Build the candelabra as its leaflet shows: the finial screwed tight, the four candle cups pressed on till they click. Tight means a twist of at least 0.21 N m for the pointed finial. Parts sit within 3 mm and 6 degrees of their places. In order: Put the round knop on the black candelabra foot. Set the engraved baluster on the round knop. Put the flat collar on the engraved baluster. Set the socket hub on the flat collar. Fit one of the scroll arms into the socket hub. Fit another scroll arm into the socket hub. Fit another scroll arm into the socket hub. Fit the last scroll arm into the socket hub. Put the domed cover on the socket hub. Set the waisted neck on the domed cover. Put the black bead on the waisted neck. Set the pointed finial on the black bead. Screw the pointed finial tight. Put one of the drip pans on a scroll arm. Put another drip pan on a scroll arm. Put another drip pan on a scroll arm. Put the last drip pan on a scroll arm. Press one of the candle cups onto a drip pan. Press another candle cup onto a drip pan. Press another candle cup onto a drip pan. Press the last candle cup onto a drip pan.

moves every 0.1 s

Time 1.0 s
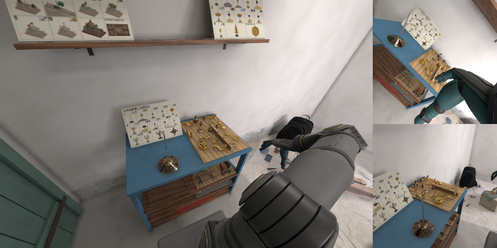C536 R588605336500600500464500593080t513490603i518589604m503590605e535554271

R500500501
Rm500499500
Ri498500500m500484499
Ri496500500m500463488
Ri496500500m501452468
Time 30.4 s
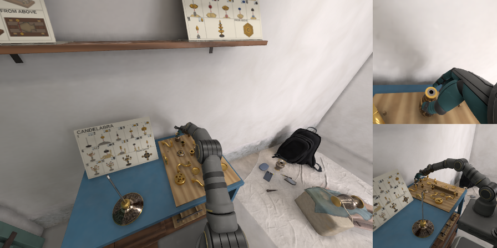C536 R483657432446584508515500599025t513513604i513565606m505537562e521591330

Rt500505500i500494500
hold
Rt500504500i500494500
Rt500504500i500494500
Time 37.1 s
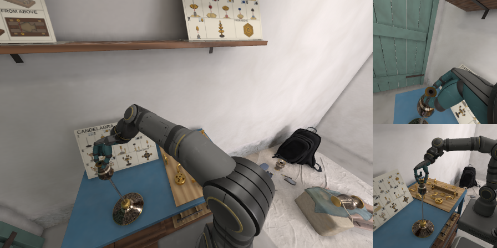C536 R429590314477585453409498540009t515523604i514552605m506538553e522553275

hold
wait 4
R502513501
R502528501
R502547501
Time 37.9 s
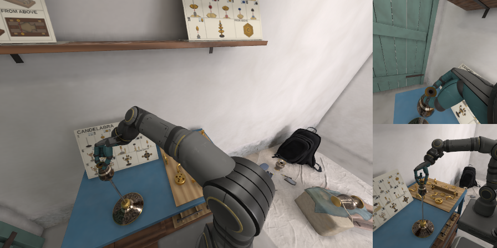C536 R429593314477585453409498540009t516523604i514552605m506538553e522553275

R501560501
R501568501
R501572501t502523491
R501573501500500500500
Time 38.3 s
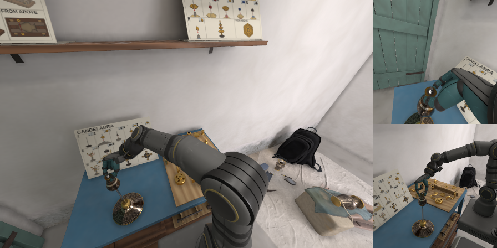C536 R428612314477585453409498540009t516523604i514551605m506538553e521553279

R501573501
R501567500
R501558500
R501546500
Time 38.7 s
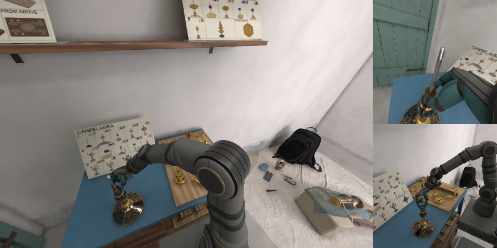C536 R428634314477585453408498540009t515523604i514551605m506538553e518556289

R501534501
R501521501
hold
hold
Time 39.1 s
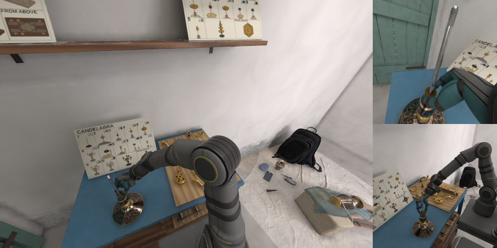C536 R428643314477585453408498540009t515523604i514551605m506538553e517558295

hold
hold
R500499501
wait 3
Rt500514496i501486495
Rt500503499i500498499
R501500501t500499500i500501500
R501500501t501499500i501502500
Rt500499500i500502500
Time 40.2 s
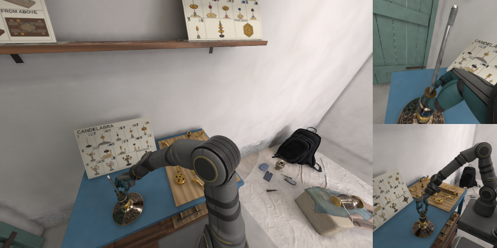C536 R428643315477585453409498540013t516520604i514554605m506538553e517558295

Rt500498500i500502500
Rt499494500i500508500m500499503
Rt498487500i499513500m500499506
Rt498489500i499513500m500498506
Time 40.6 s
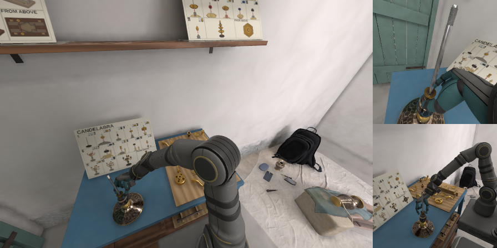C536 R428643314477585453409498540025t515512605i514563605m506537557e517558295

Rt498494500m500499506
Ri499504500m500500504
hold
Rm500501502
hold
R504496507
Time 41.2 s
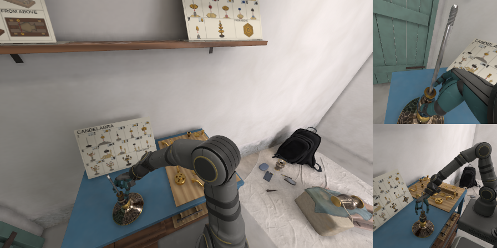C536 R428643314477585453409498540031t513509604i513569605m506537562e517558295

R512486523
R524480539500502500500
R539482546501506500500
R553492546501511499500
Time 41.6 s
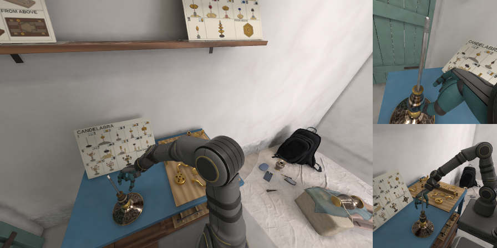C536 R434638323476585454409497542031t513509604i513569605m506537562e519557294

R562502540501514499500
R566509536501516499500
R568513534501517499500
R569514533501517498500
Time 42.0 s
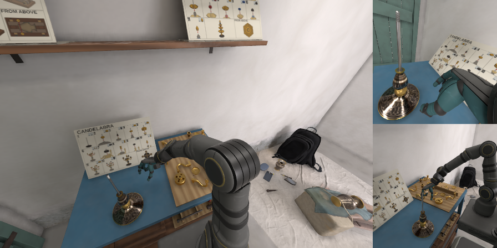C536 R452640335470586459417497556031t513509604i513569605m506537562e524555289

R569515533501517498500
R569515533501517498500
R569515533501517498500
R569515533501517498500
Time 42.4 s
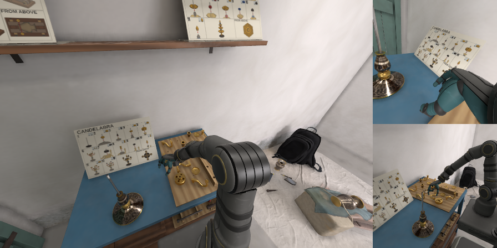C536 R473644346464587466428498570031t513509604i513569605m506537562e527555289

R568515533501517498500
R568515533501517498500
R568515533501517498500
R569515533501517498500
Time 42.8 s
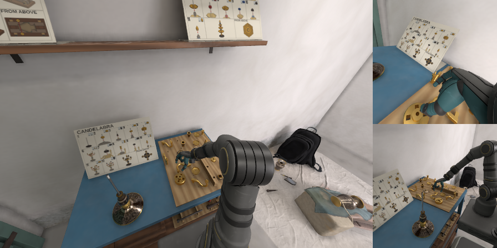C536 R494649357460588474442498582031t513509604i513569605m506537562e532556292

R569515533500517497500
R569515533500517497500
R568515533500517497500
R568516532500517498500
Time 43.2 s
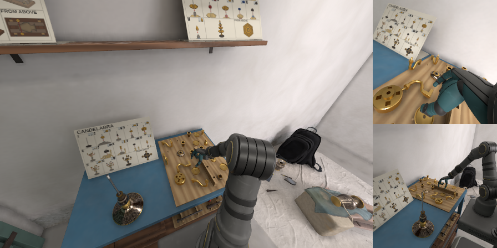C536 R514653367458589481458499591031t513509604i513569605m506537562e537559298

R568516532500517498500
R568515532500517498500
R567515532501517498500
R562514531501516498500
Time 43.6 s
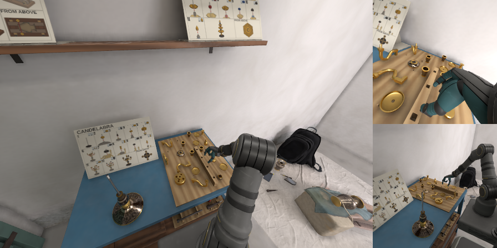C536 R535658377457590488474500597031t513509604i513569605m506537562e544564305

R555513527501514498500
R544510521500511498500
R528506513
R514502507500504499500
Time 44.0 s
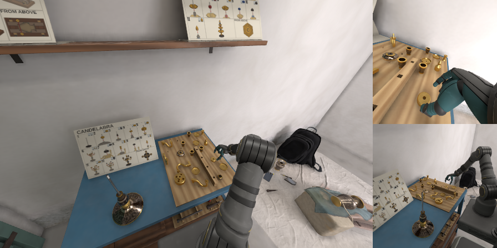C536 R550662385457590494487500599031t513509604i513569605m506537562e549570309

hold
hold
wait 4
R499500500
R498500500
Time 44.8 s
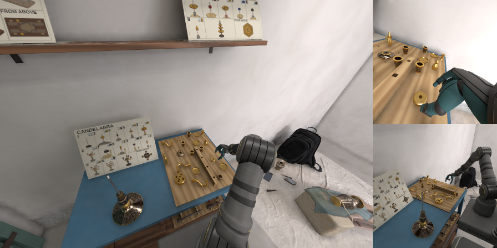C536 R551662386458590495488500599031t513509604i513569605m506537562e549570309

hold
hold
hold
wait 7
R493510501
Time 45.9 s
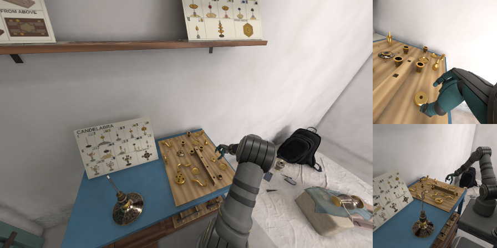C536 R551662385458590495488500599031t513509604i513569605m506537562e549570309

R487519501
R485526501
R488526501
R493522501
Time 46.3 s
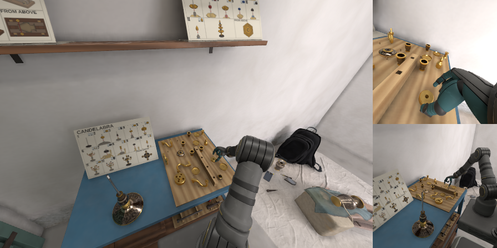C536 R547668386458590495488500599031t513509604i513569605m506537562e550572312

R496518500
hold
R499506500
hold
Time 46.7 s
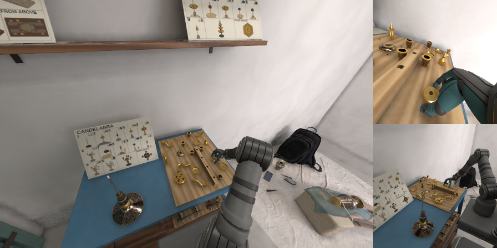C536 R546673386458590495488500599031t513509604i513569605m506537562e551574313

hold
Ri500501500
hold
Rt499503500i500497500
Rt500505500i500495500
hold
Ri500495500
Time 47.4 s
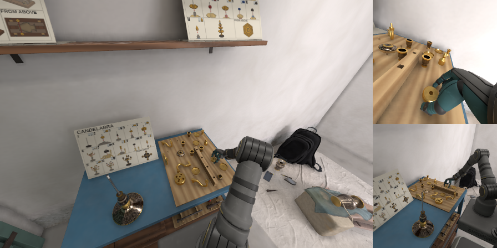C536 R546673386458590495488500599027t514512605i513566605m506537562e551574313

Rt499504500i500495500
Rt499504500i500495500
Rt499504500i500495500
Rt499505500i500495500
Ri500494500
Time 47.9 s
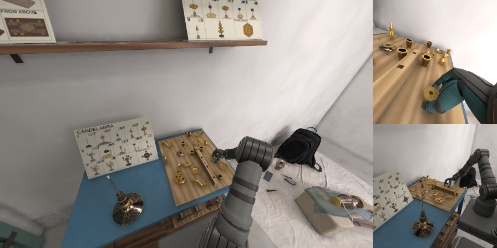C536 R546673386458590495488500599021t513515605i513561606m506537562e551574313

Rt499501500i500498500
Rt500508499i501491498m500500499
Rt501516496i502484495m500500497
R499498499t501521494i502479493
R491482496500498500500i502481494m500500497
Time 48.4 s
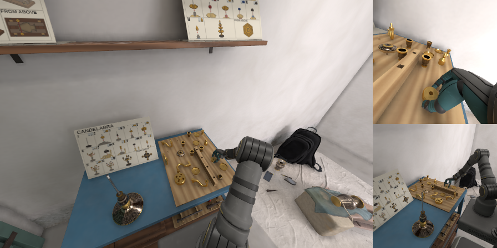C536 R546673386458590495488500599019t514516604i513558605m506537560e551574313

R482464490500495500500t501522494i503480494m500500497
R467454481500491500500t500516497i502486497
R454455473500488500500t500513497i502488497m500500497
R445460468500486500500t501515497i502485496
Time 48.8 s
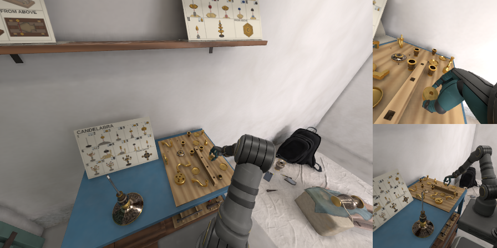C536 R539662381458591492482500598019t513517604i513559605m506537557e545566307

R441464466500485500500t501517496i502483495m500500498
R440465465500484500500t501519495i502481494m500500498
R440465465499484500500t502521495i503479494m500500498
R440466465499484500500i503480494m500500498
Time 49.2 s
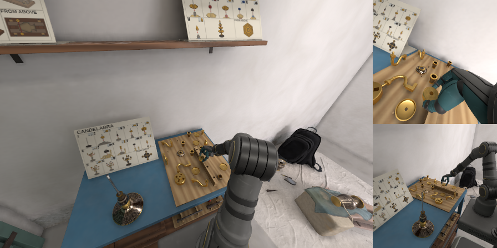C536 R521651370461591486466500594019t513517604i512559605m506537555e537558296

R439465465499484500500m500501498
R440466465499484500500
R440465465500484501500
R440466465500485501500
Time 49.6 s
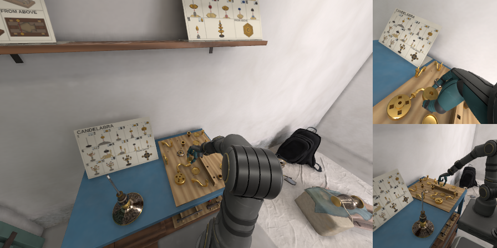C536 R503640359464591480451500587019t513517604i512559605m506538553e530554284

R440466465500485501500
R440466464499484500500
R441465465499484500500
R441465465499484500500
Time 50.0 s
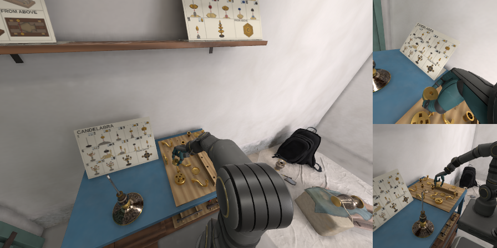C536 R485630348467591474438500578019t513517604i512559605m506538553e525552273

R440465465500485501500
R440466465500485501500
R440466465500484501500
R440466465499484500500
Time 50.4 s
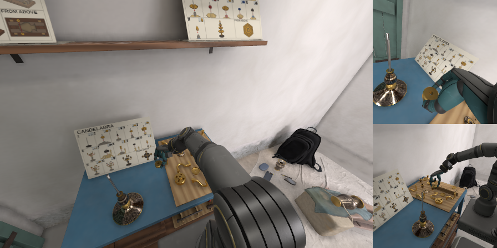C536 R466619337472591469426500567019t513517604i512559605m506538553e524552266

R441465465499484500500
R440465465499485501500
R441466465500485501500
R441466466500485501500
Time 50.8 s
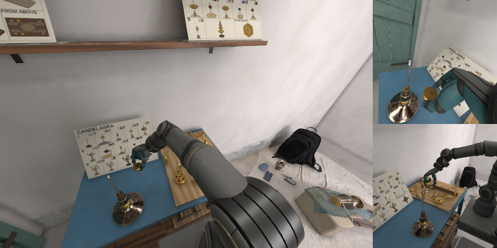C536 R448609326478591465416500554019t513517604i512559605m506538553e523553266

R444468467500486501500
R450476471500488501500
R459486476500491501500
R473494484
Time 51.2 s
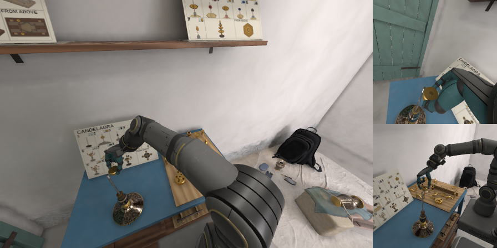C536 R432601316483591462409500542019t513517604i512559605m506538553e522552271

hold
hold
hold
Rt500521495
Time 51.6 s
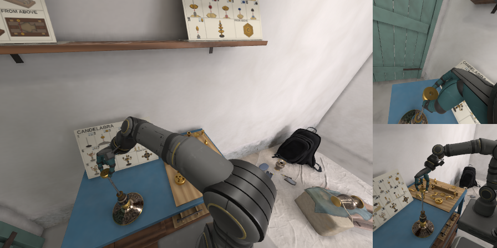C536 R429601314483591462408500540019t513517604i512559605m506538553e521553273

hold
hold
hold
hold
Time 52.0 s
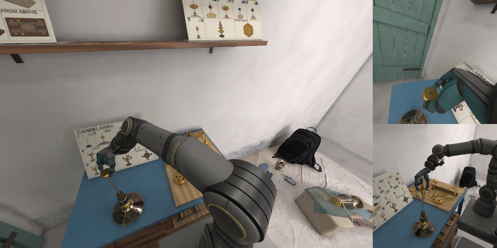C536 R429601314483591462408500540019t512517604i512559605m506538553e521553273

R502500502
hold
hold
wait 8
R500500501497499500500
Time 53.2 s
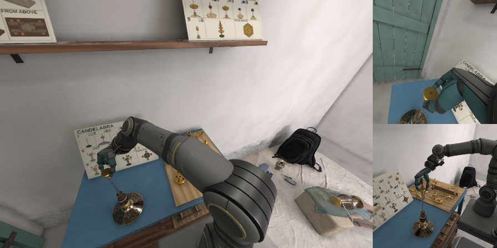C536 R429601314483591462408500540019t512517604i512559605m506538553e521553273

R498502501493499500500
R497504501492500500500
R498506501493500500500
R499506500
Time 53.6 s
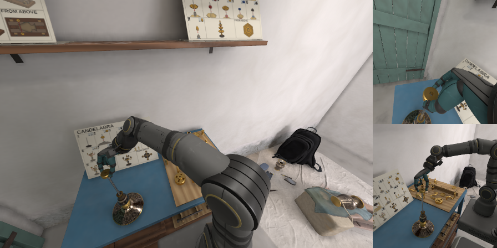C536 R428602314483588456408503540019t512517604i512559605m506538553e521553276

R501507500t503521494
R501507501
R501508501
R501506501
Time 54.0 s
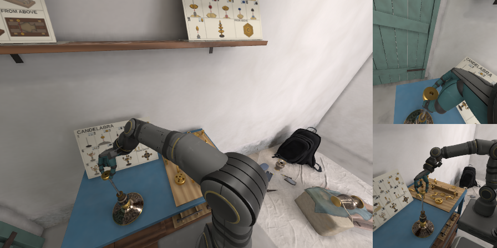C536 R428604314483587454408503539019t513517604i512559605m506538553e521553277

hold
hold
hold
hold
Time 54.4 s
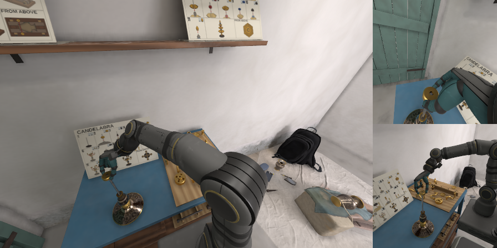C536 R428605314483587454408503539019t513517604i512559605m506538553e521553278

R500512500
R500524500
R500540500
R501549500
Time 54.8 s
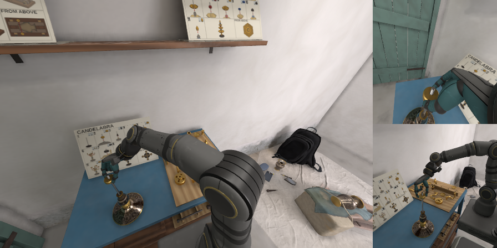C536 R428613314483587454408503539019t513517604i512559605m506538553e520553279

R501555500e499504523
R501557500
R501552500t501521495
R501545500
